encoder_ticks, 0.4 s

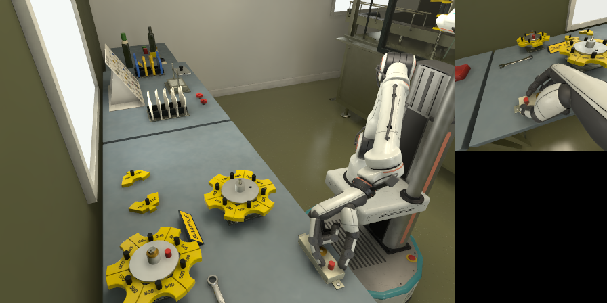R joints -52 4 110 -64 37 122, 532 474 39, 24 62 -75, 91 -42 -6, 11, tips 30 42 177, 30 91 178, 8 57 91, -13 50 86, -28 46 86. Torso joints 277. Camera 894 895 700, -19 -82 -55, -97 24 -3
1460,2097,3305,1319,2466,3437,11,30,42,177,30,91,178,8,57,91,-13,50,86,-28,46,86,277

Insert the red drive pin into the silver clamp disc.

1460,2098,3305,1320,2466,3436,0,30,54,177,31,78,175,8,57,91,-14,53,84,-27,49,82,277
